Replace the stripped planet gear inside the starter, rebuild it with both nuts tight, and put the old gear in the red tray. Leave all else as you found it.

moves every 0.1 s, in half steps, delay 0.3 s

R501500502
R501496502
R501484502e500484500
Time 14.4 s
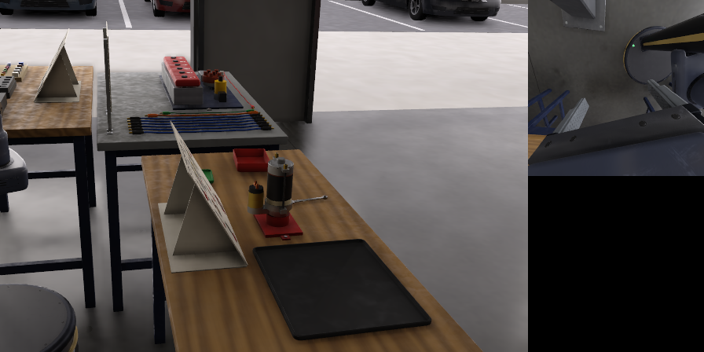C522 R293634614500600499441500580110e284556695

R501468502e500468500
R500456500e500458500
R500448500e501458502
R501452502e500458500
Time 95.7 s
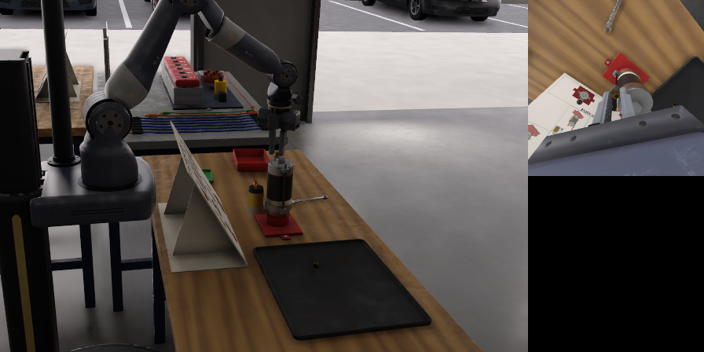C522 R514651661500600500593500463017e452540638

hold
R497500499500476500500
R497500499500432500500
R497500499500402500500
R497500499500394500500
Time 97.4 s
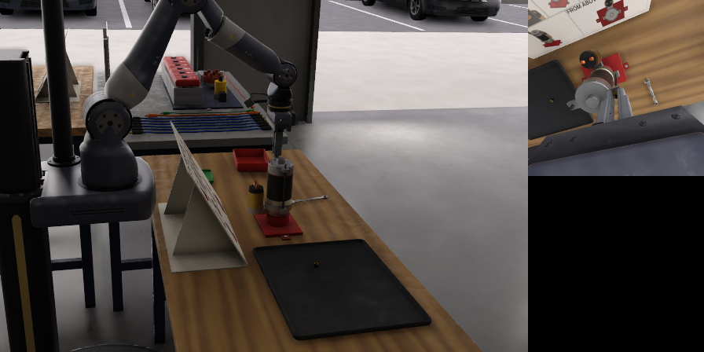C522 R515651661500600500471500596009e452540638

R498500501503396501500
R498500501503394501500
R498500501502392499500
R497500499500392500500
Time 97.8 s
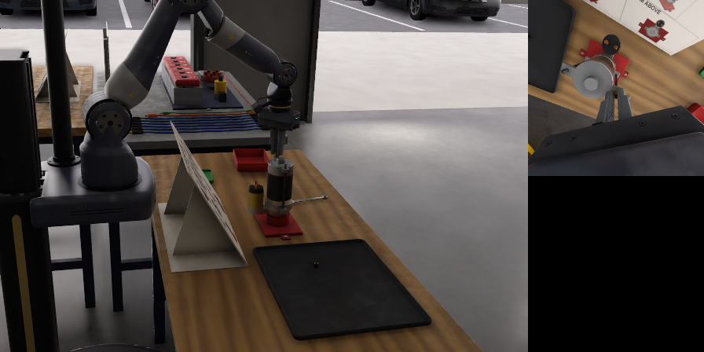C522 R515651661500600500411501545009e452540638

R497500499500394500500
R497500499502396499500
R498500501503396501500
R497498499501394502500
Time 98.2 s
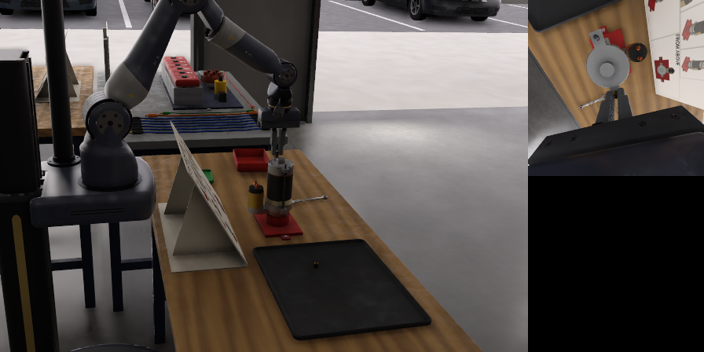C522 R515651661500600500406500467009e452540638

R497500499500392500500
R497500499502394499500
R497498499502418499500
R497498499500460500500
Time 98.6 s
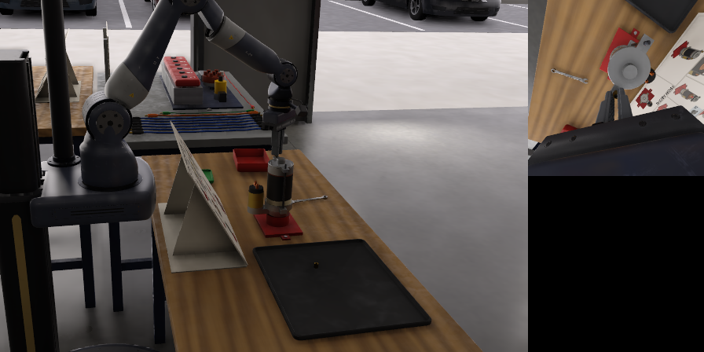C522 R515651661500600500458500409009e452540638

hold
hold
R497486499
R499470498501502502500
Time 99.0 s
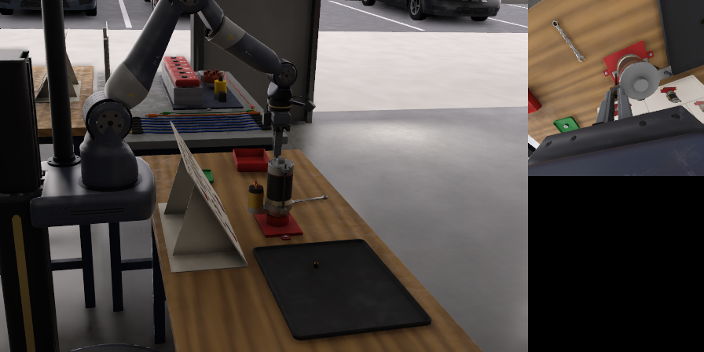C522 R515651661500600500515500401009e452540638

R500452496500512500500
R503446488500526500500
R514466457500554500500
R525494428500580500500
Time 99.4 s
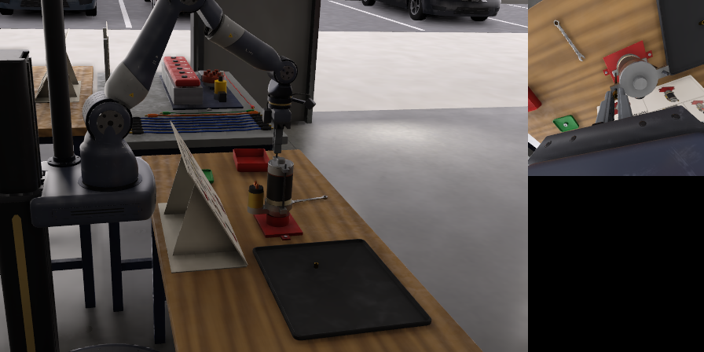C522 R515648661499600500514500401009e451539638

R532510414500590500500
R531516412497590499500
R530522414497590499500
R529526417500592500500
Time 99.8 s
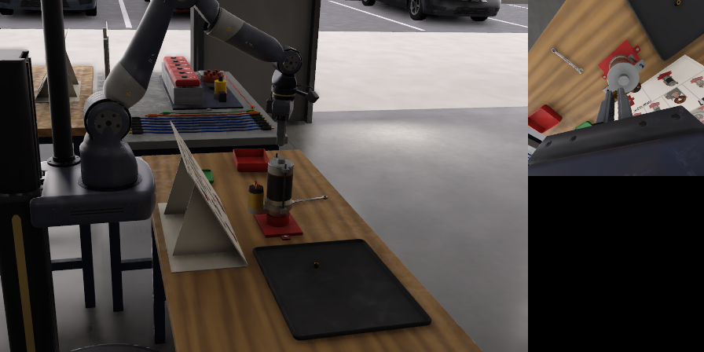C522 R517641653500600500475500403009e449538633

R526542425500592500500
R523558433497592499500
R519570444497590499500
R517574449498592501500
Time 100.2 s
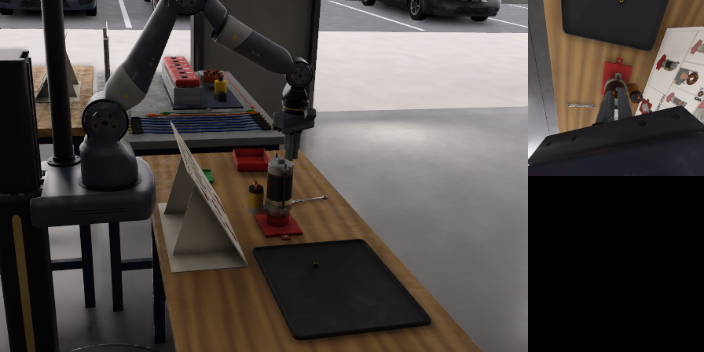C522 R524646634500600501419500441009e455540626

R517574451500592500500
R517574449499592498500
R515576450497592499500
R515578454498590501500
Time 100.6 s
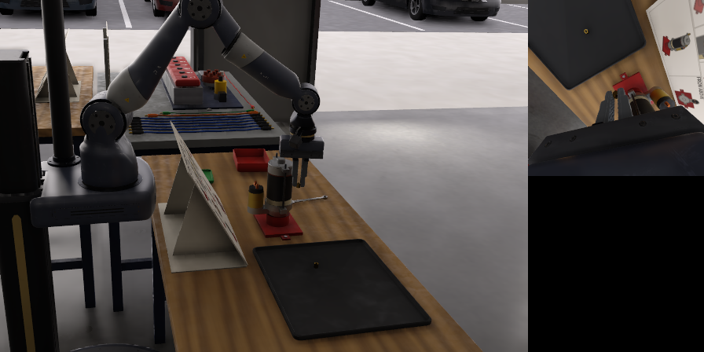C522 R529660621500600500400500507009e464547621

R513582461500592500500
R510582469499588498500
R504578480499570498500
R500572489500550500500
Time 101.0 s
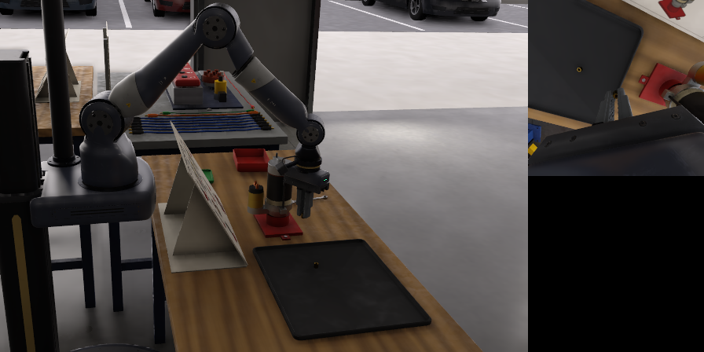C522 R533678610500600500428500569009e475558615

R498550496500526500500
R498528501
R498510501
R498502501500500500511
